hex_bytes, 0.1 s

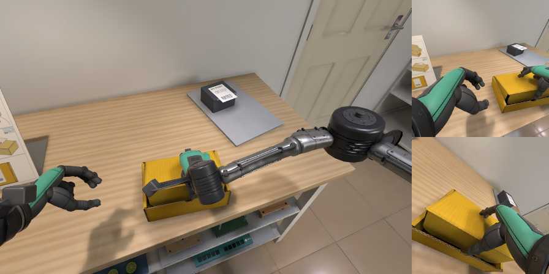R -32 512 333, -3 99 13, -22 -14 97, 91, tips 15 -3 126, 24 102 125, 6 103 124, -10 43 56, -22 42 51. L -230 422 235, 51 81 27, 36 9 -93, 33, tips 15 -23 125, 24 -71 125, 6 -71 126, -10 -40 66, -21 -39 60. Base. Camera 614, 2 72 70, 100 -3 0

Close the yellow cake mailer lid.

8158087E58B77F97FF37C8007C57F480081A7F38008268008017F081C800800800800800800800800800A61800800800800800800800800800800800800800800800800800800
